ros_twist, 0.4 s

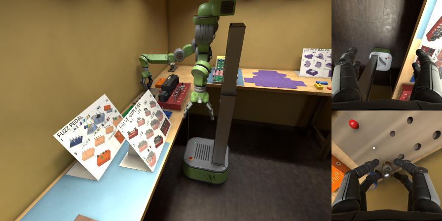R 610 -27 81, 0 0 -100, 55 84 0, 32, tips 19 -24 146, 18 24 147, -18 24 147, -18 -24 147. L 45 574 203, 0 0 -100, 99 12 0, 126, tips 18 74 147, 18 -74 147, -18 -74 147, -18 74 147. Base. Camera -44 1382 722, 28 -81 -51, -95 -30 -4

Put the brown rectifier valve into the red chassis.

right_twist: {linear: {x: 0.000, y: 0.000, z: 0.000}, angular: {x: 0.00, y: 0.00, z: 0.00}}
right_gripper: {position: 0.022}
right_thumb: {thumb_x: 0.000, thumb_y: 0.012, thumb_z: 0.000}
right_index: {index_x: 0.000, index_y: -0.012, index_z: 0.000}
right_middle: {middle_x: 0.000, middle_y: -0.015, middle_z: -0.001}
right_ring: {ring_x: 0.000, ring_y: 0.013, ring_z: 0.000}
left_twist: {linear: {x: 0.000, y: 0.000, z: 0.000}, angular: {x: 0.00, y: 0.00, z: 0.00}}
left_gripper: {position: 0.126}
left_thumb: {thumb_x: 0.000, thumb_y: 0.000, thumb_z: 0.000}
left_index: {index_x: 0.000, index_y: 0.000, index_z: 0.000}
left_middle: {middle_x: 0.000, middle_y: 0.000, middle_z: 0.000}
left_ring: {ring_x: 0.000, ring_y: 0.000, ring_z: 0.000}
cmd_vel: {linear: {x: 0.000, y: 0.000}, angular: {z: 0.000}}
